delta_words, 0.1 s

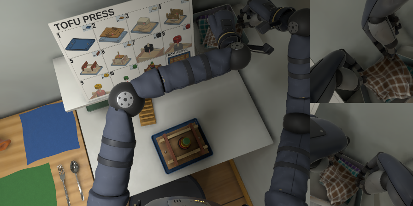R 299 687 502, -24 96 14, -30 -21 93, 0, tips 16 39 124, 17 54 125, 6 44 66, -10 42 59, -21 41 53. L 216 687 485, -8 89 45, 2 45 -89, 0, tips 15 -41 124, 16 -56 125, 7 -44 66, -10 -42 59, -21 -41 53. Base. Camera 1180, 1 96 30, 100 -1 0

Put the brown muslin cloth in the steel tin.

R down 9t500504499i500497499m500500500r500501500l500500500 L down 9t501495498i500505499m500500500r500500500l501500500 B500500500
